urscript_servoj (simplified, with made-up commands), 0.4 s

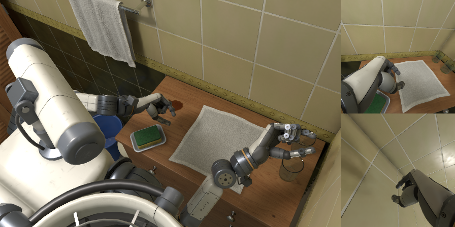R joints -9 9 27 134 -33 -25 -58, 387 -451 344, 23 -90 36, 95 29 12, 11, tips 15 28 125, 16 64 126, 6 44 75, -10 40 66, -22 39 59. L joints 40 38 -65 139 16 -74 104, 369 -36 176, 9 -66 -75, -99 -10 -4, 11, tips 15 -28 125, 15 -65 125, 6 -44 75, -10 -40 66, -22 -39 60. Torso joints 641. Camera -62 -431 1011, 43 39 -81, 55 -83 -11
right: servoj([-0.1613, 0.1586, 0.4760, 2.3456, -0.5820, -0.4348, -1.0159])
right: rq_move(225)
right: set_thumb([0.015, 0.028, 0.125])
right: set_index([0.016, 0.064, 0.126])
right: set_middle([0.006, 0.044, 0.075])
right: set_ring([-0.010, 0.040, 0.066])
right: set_little([-0.022, 0.039, 0.059])
left: servoj([0.7068, 0.6688, -1.1311, 2.4262, 0.2743, -1.2901, 1.8104])
left: rq_move(225)
left: set_thumb([0.015, -0.028, 0.125])
left: set_index([0.015, -0.065, 0.125])
left: set_middle([0.006, -0.044, 0.075])
left: set_ring([-0.010, -0.040, 0.066])
left: set_little([-0.022, -0.039, 0.060])
set_torso([0.641])

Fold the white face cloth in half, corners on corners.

right: servoj([-0.2229, 0.2178, 0.4002, 2.3463, -0.4932, -0.7398, -0.6891])
right: set_index([0.015, 0.065, 0.126])
right: set_middle([0.006, 0.044, 0.074])
right: set_little([-0.021, 0.039, 0.059])
left: servoj([0.6933, 0.6206, -1.2403, 2.3722, 0.2175, -1.2936, 1.7325])
left: set_ring([-0.010, -0.040, 0.067])
